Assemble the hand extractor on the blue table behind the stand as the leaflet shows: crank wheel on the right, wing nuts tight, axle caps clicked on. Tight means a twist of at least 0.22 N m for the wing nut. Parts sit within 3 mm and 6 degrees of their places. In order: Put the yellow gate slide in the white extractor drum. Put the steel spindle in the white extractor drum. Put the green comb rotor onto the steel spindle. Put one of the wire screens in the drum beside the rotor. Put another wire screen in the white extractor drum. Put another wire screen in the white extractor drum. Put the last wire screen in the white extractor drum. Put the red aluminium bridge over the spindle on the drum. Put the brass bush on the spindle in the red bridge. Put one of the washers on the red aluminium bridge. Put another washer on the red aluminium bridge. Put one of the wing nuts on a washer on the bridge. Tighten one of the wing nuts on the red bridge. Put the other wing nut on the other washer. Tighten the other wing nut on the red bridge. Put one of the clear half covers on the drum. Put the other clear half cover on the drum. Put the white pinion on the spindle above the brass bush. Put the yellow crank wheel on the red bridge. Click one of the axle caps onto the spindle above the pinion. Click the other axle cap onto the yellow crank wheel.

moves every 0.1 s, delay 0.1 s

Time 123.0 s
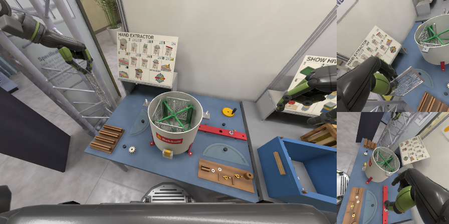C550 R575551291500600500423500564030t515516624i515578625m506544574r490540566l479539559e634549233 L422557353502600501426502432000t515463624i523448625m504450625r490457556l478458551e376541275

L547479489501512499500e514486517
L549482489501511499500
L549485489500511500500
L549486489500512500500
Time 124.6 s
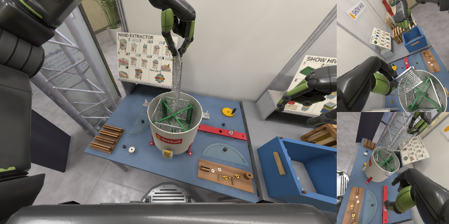C550 R575552291500600500423500564030t515516624i515578625m506544574r490540566l479539559e633549232 L510535335504600500400504499000t514463624i523448625m504450625r490457556l478458551e424522307

L535531492500511499500
L524540494500511499500
L513545496501511499500
L505541497501509499500e501525506
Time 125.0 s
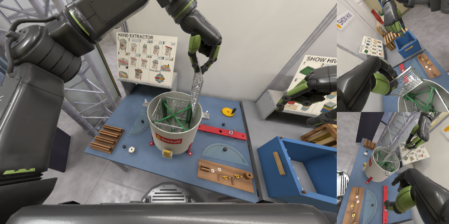C550 R575552291500600500423500564030t515516624i515578625m506544574r490540566l479539559e633549233 L526548331505600498402505517000t514463624i523448625m504450625r490457556l478458551e436529312

L501532498500505499500e500517504
L499517499
L499504499
hold
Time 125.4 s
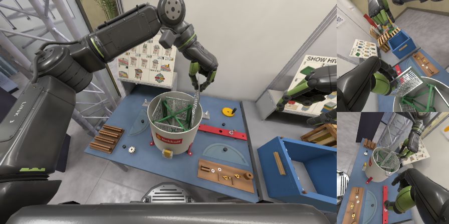C550 R575552291500600500423500564030t515516624i515578625m506544574r490540566l479539559e633549232 L528563331506600498404506526000t514463624i523448625m504450625r490457556l478458551e436537313

hold
hold
hold
hold
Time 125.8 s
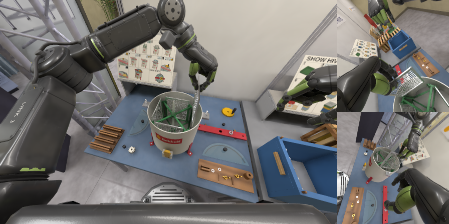C550 R575552291500600500423500564030t515516624i515578625m506544574r490540566l479539559e633549233 L528563331506600498403506526000t514463624i523448625m504450625r490457556l478458551e436537313

L497498498
hold
hold
L499499499
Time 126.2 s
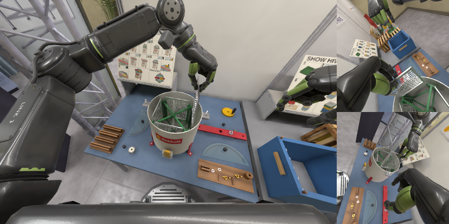C550 R575552291500600500423500564030t515516624i515578625m506544574r490540566l479539559e633549233 L527563331506600498403506525000t514463624i523448625m504450625r490457556l478458551e436537313

Lt498482493
hold
L499499499500501500500
hold
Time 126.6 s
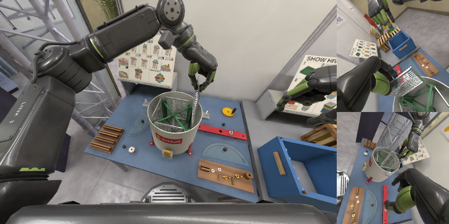C550 R575552291500600500423500564030t515516624i515578625m506544574r490540566l479539559e633549233 L527563331506600498404506526000t514463624i523448625m504450625r490457556l478458551e436537313

L498500499500501500500
L498501499500502500500
L498501500500503500500
L498501500499503500500
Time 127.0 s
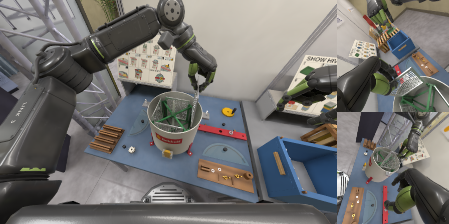C550 R575552291500600500423500564030t515516624i515578625m506544574r490540566l479539559e633549233 L527563331506600498404506528000t514463624i523448625m504450625r490457556l478458551e436538314

L498501500499503500500
L499501500500503500500
L498501500500503500500
L498501500500503500500
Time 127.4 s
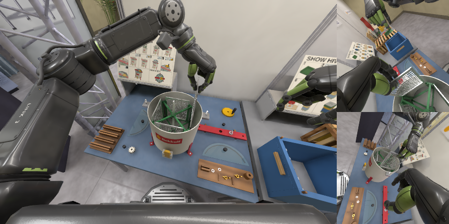C550 R575552291500600500423500564030t515516624i515578625m506544574r490540566l479539559e633549232 L527564331505600497405506532000t514463624i523448625m504450625r490457556l478458551e437539314

L498500500500503500500
L498500499
L498501499500502500500
hold
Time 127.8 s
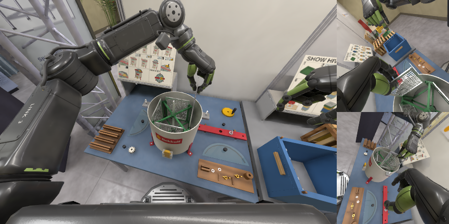C550 R575552291500600500423500564030t515516624i515578625m506544574r490540566l479539559e633549232 L527565332505600497407506536000t514463624i523448625m504450625r490457556l478458551e438540314

L499499499499501500500
L499500499
L499502499
L499502499
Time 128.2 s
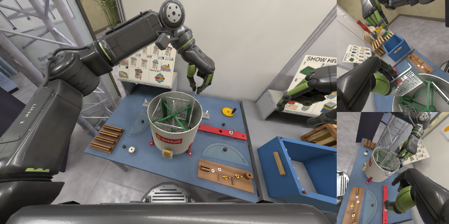C550 R575552291500600500423500564030t515516624i515578625m506544574r490540566l479539559e633549232 L527566332505600495407506537000t514463624i523448625m504450625r490457556l478458551e439541314

L499502498
L499503498
L499503499
L499504499
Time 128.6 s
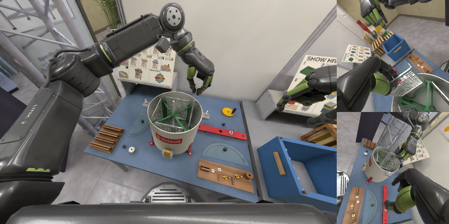C550 R575552291500600500423500564030t515516624i515578625m506544574r490540566l479539559e633549233 L527568332505600496407506537000t514463624i523448625m504450625r490457556l478458551e439542314

L499505499
L498505499
L498505499
L499504499i498509497
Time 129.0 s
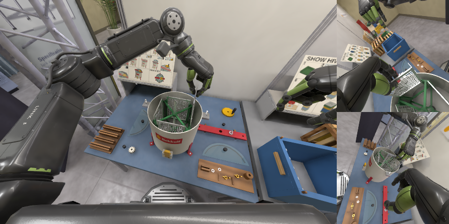C550 R575552291500600500423500564030t515516624i515578625m506544574r490540566l479539559e633549233 L527570332505600496407506537000t514462624i523448625m504450625r490457556l478458551e438544315

L499497499
hold
hold
L499499499
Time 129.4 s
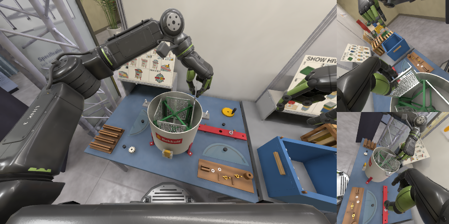C550 R575552291500600500423500564030t515516624i515578625m506544574r490540566l479539559e633549233 L527570332505600496407506537000t514463624i523448625m504451624r490457556l478458551e438543315

hold
hold
L499495499499501501500
L499491499498502502500i498510495m501509495
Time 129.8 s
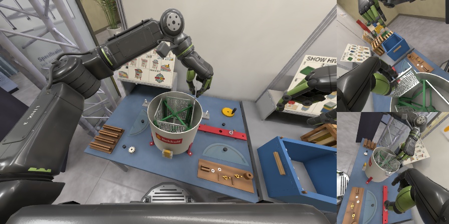C550 R575552291500600500423500564030t515516624i515578625m506544574r490540566l479539559e633549233 L527570332505600496407506537000t514463624i523448625m504451624r490457556l478458551e438543315

L500490499498502503500
L499490499497502503500
L499490498497502503500
L499491499498502502500
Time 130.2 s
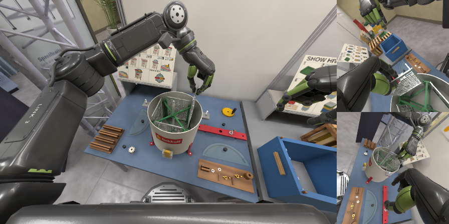C550 R575552291500600500423500564030t515516624i515578625m506544574r490540566l479539559e633549232 L527567332500600491408504540000t513463624i524449624m505450625r490457556l478458551e442541314

L499494499i497507497
Lt500481493
L499499499500500501500
hold
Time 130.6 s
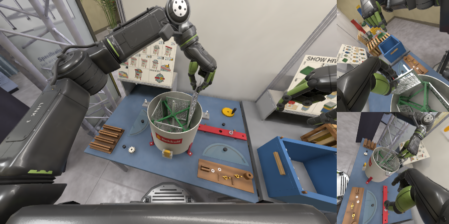C550 R575552291500600500423500564030t515516624i515578625m506544574r490540566l479539559e633549233 L527565332498599490409503541000t513463624i522449624m505450625r490457556l478458551e445540314

hold
hold
hold
L498499498500499499500
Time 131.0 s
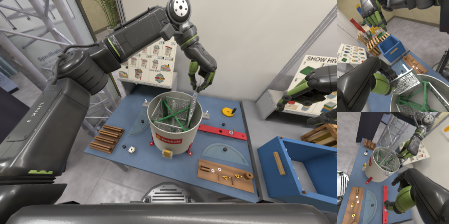C550 R575552291500600500423500564030t515516624i515578625m506544574r490540566l479539559e633549233 L527565332497599489409502541000t513462624i522449625m505449625r490457556l478458551e445539314

hold
L498500499500498500500
L498500499500498500500
L498500499500498500500
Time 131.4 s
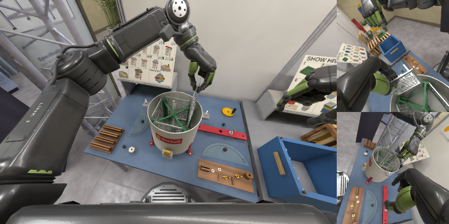C550 R575552291500600500423500564030t515516624i515578625m506544574r490540566l479539559e633549233 L526565332498599489408502540000t513462624i522449625m505449625r490457556l478458551e444540314

L499500498500497500500
L499501498500497500500t501481492i500507497
L498501498501497500500
hold
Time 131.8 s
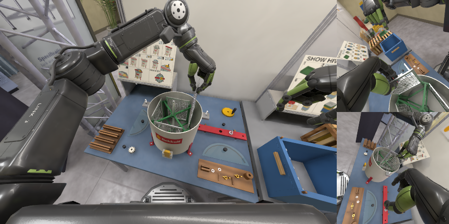C550 R575552291500600500423500564030t515516624i515578625m506544574r490540566l479539559e633549233 L526566332498599489407502536000t513462624i523448625m505449625r490457556l478458551e442540314

L498500499500498500500
L498500499500498500500
hold
L499499499500499500500
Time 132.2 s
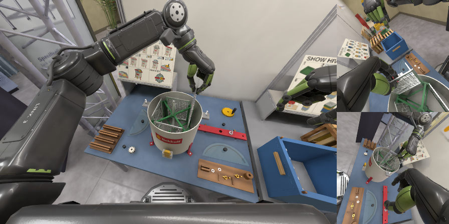C550 R575552291500600500423500564030t515516624i515578625m506544574r490540566l479539559e633549232 L526566332498599490406502533000t513462623i523448625m505449625r490457556l478458551e441540314

L499501499t502482493i498508497m500511494
L499502498
L499502498
L499502499
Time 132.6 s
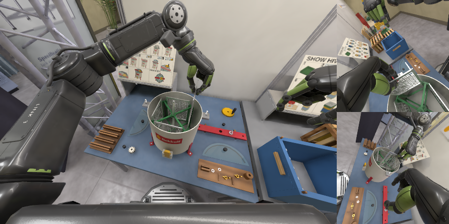C550 R575552291500600500423500564030t515516624i515578625m506544574r490540566l479539559e633549232 L526567331498599489405502532000t513462624i523448625m504449625r490457556l478458551e441541314

L499503499i498509496m501512493
L499504499
L499505499m500510495
L499505498i498508496m497506497
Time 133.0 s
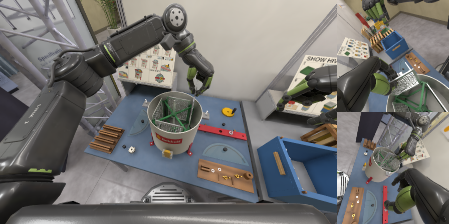C550 R575552291500600500423500564030t515516624i515578625m506544574r490540566l479539559e633549233 L526569332498599489405502532000t515462624i523449625m509450625r490457556l478458551e441542315

L499504498
L499503499m498508495
L499502499m499510495
hold
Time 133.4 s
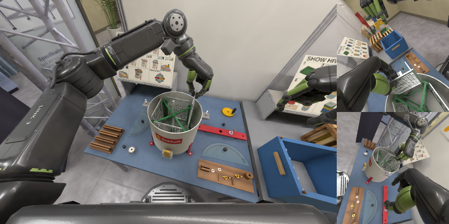C550 R575552291500600500423500564030t515516624i515578625m506544574r490540566l479539559e633549233 L526572331498599489405502532000t514462624i523449624m507449625r490457556l478458551e441544315

hold
hold
hold
Lt502481492i498507497
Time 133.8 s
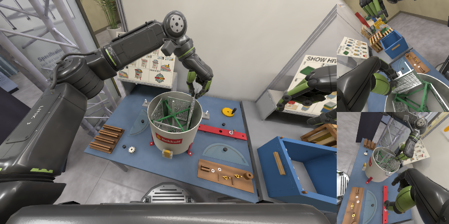C550 R575552291500600500423500564030t515516624i515578625m506544574r490540566l479539559e633549232 L526572331498599489405502532000t514462624i523449624m508449626r490457556l478458551e440544315

L498500499
L498509497501500499500e493503499
L498520496502499498500
L500528497502497499500t503482493m497511494
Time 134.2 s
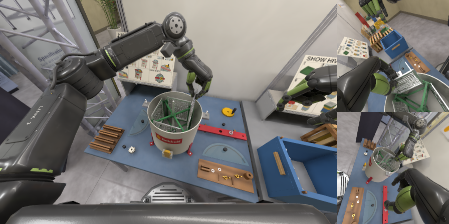C550 R575552291500600500423500564030t515516624i515578625m506544574r490540566l479539559e633549233 L526574331499600490405502532000t514462623i523448624m508449626r490457556l478458551e439544315

L503533499502495501500
L505536501501494501500
L506537501501495501500e501514500
L504536500501496501500t503482493i499506498m497512493
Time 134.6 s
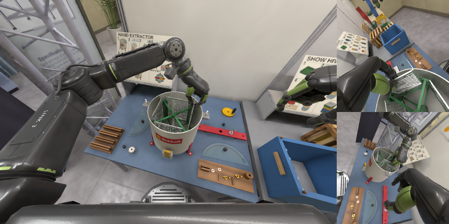C550 R575552291500600500423500564030t515516624i515578625m506544574r490540566l479539559e633549232 L528591331499600492403501525000t514462623i523448624m508449626r490457556l478458551e437553315

L502531500500497501500
L500523500
L499513499
L498505499501500500500
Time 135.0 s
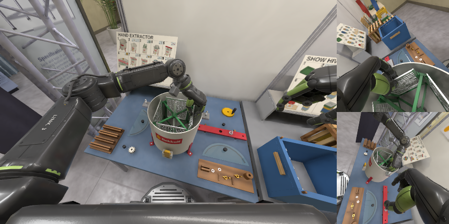C550 R575552291500600500423500564030t515516624i515578625m506544574r490540566l479539559e633549232 L529603332498600492402500522000t515462623i523448625m509449626r490457556l478458551e438558315

hold
L499499499
hold
hold
hold
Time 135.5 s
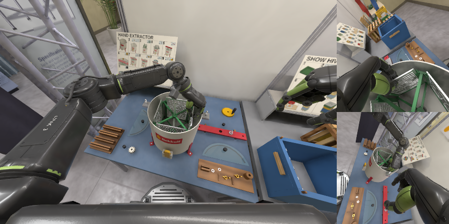C550 R575552291500600500423500564030t515516624i515578625m506544574r490540566l479539559e633549232 L529604332498600493402499522000t515462623i523448625m509449626r490457556l478458551e438558315

Rt500499500i500501500m500500501 Lt504482493m496513492
Rt500493501i501508501m500501512
Rt500483501i504517501m499511533
Rt500477499i507524499m499541546
Rt500479497i506516498m501555535
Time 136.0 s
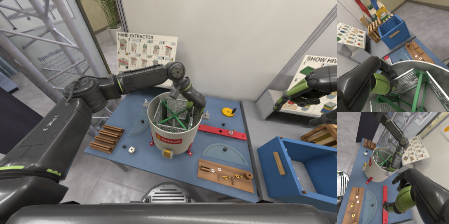C550 R575552291500600500423500564051t515504626i518591627m505549600r490540566l479539559e633549232 L529604332498600493402499522000t515462623i523448625m509449625r490457556l478458551e438558315

Rt500488498i504510498m501547515
Rm501526502
hold
hold
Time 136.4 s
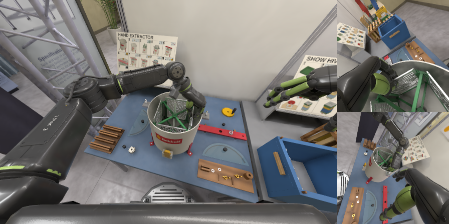C550 R575552291500600500423500564096t515488623i523606624m506605625r490540566l479539559e633549232 L529604332498600493402499522000t515462623i523448625m509449625r490457556l478458551e438558315

hold
R501512506500504500500t500511501i500489501m500488500 Lt502491497i499503499m497507496
R503527514500508500500i500488501 Lt501500500i500501500m500501500
R505536519500511500500t500514501i500488500m500488500 Lt500502500i500498500m501498500
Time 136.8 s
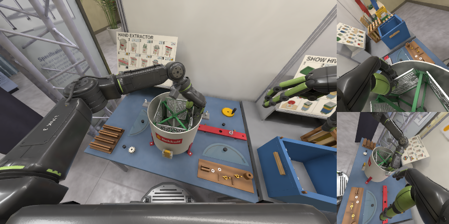C550 R575554292500600500425500566096t515491624i523602625m506603625r490540566l479539559e633549231 L529604332498600493402499522000t515462624i523448625m508449625r490457556l478458551e438558315

R506540521501513499500t500506500i500497500m500499500 L499498499t500504500i500496500m501496500
R506543523501514499500t500508501i500497501m500496500r500500499l500500499 L499492499t500507500i500491500m500488499r500501502l500501501
R506543523501514500500t500504500i500495500m500495500r500500501l500500501 L499482499t500507500m500487499r500503503l501502505
R506543523501513500500t500503500i500497500r500500501l500500501 L499472499t500502500m498489499r500502506l500501503
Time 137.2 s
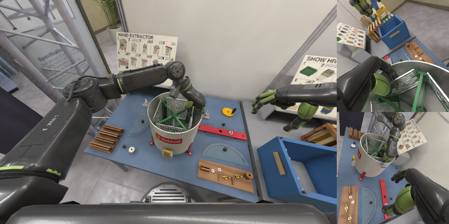C550 R578572302500600500439500579074t515504625i523592626m506593625r490540566l479539559e632549225 L529603332498600493402499522008t515467624i523443625m509444625r490457556l478458551e438558315

R506543523501513499500i500498499m500496500 L498465499t500498500m497496500r500501504l501502503e501480501
R506543523501514499500t500504500i500499500m500497500r500500499l500500499 L490466497500496500500m498502501l501502503e490478499
R506543523501514500500t500514499i500493500m500493499r500500497l500500497 L478471496501493500500r500500502
R505543523501513500500t500504500i500497500m500497500r500500499l500500499 L465475493501491500500m500503500r500500502l500500502
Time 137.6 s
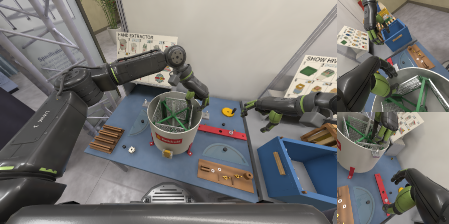C550 R581591313500600499456500590065t515508625i523587625m506587625r490540566l479539560e632548228 L527589331498600493402499519016t515468624i523438625m506435625r490460561l479461556e435550315

R505542523501513499500t500495500i501501500m500501500r500500501l500500501 L455478492501489500500r500500502
R505542523501514499500 L451481491500489500500m500501500r500500502l500500501
R506543524501514499500i500502500 L451483491500489500500r500500502l500500502e453491481
R506544524501514500500 L451483491501488500500r500500502e454490477
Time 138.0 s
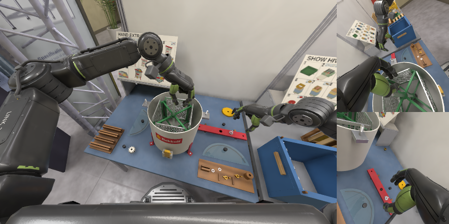C550 R584612325500600500478500597063t515508625i524586626m506585625r490540566l478539560e633553240 L507579328500600494400500502015t515468624i523438625m506438625r490460564l478462558e411544308

R506544524501514500500m500501500 L451483492501488500500e457490474
R506543523501513499500 L451483491500489500500
R506542523501513499500 L451482491500489500500
R506542524501514500500e489521532 L451483491501489501500
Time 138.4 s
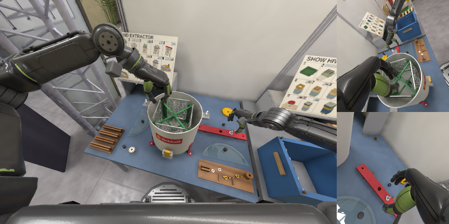C550 R587630334499600500495500600064t515507625i523586626m506586625r490540566l478539560e632559250 L488573325501600496401500486014t515468624i523438625m506438625r490460566l478461560e396542298

R506543524500514500500 L451483491501489501500
R506543523501514499500 L451483491500489501500
R505543519501513499500 L452483492500489500500
R503537512501510499500 L452483491500489500500e477500463
